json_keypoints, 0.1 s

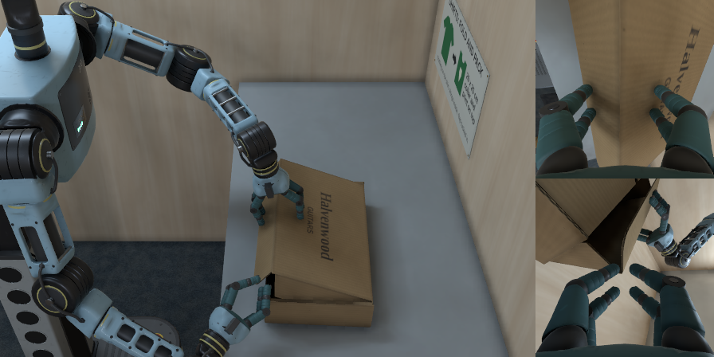R 486 -242 147, 59 76 27, -75 39 54, 12, tips 18 -14 131, 19 14 131, -19 14 131, -19 -15 131. L 541 -12 144, 25 -2 -97, 97 -5 25, 80, tips 18 46 132, 19 -50 132, -19 -50 131, -19 45 131. Base. Camera 515 -1126 1222, 0 75 -66, 100 -1 -1
{"right": {"points": [414.7, -333.0, 115.0, 497.6, -248.0, 138.5, 473.8, -235.5, 155.7], "thumb": [18.5, -14.4, 130.6], "index": [18.6, 13.7, 130.7], "middle": [-18.6, 14.2, 130.9], "ring": [-18.6, -14.8, 130.9]}, "left": {"points": [511.3, -9.9, 259.9, 589.6, -14.1, 156.1, 492.6, -9.5, 131.2], "thumb": [18.4, 46.5, 131.8], "index": [18.6, -50.0, 131.8], "middle": [-18.6, -49.9, 131.2], "ring": [-18.6, 44.9, 131.5]}, "base": [0.0, 0.0, 0.000]}

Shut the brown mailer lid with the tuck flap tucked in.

{"right": {"points": [417.9, -336.2, 117.2, 499.9, -249.9, 139.7, 475.4, -237.1, 156.5], "thumb": [18.5, -14.6, 130.7], "index": [18.6, 13.3, 130.3], "middle": [-18.6, 14.3, 130.8], "ring": [-18.6, -14.4, 130.6]}, "left": {"points": [511.8, -9.9, 258.7, 582.9, -13.7, 153.1, 500.4, -9.8, 131.9], "thumb": [18.4, 44.1, 132.0], "index": [18.6, -43.8, 132.5], "middle": [-18.6, -42.6, 131.9], "ring": [-18.6, 39.5, 131.6]}}
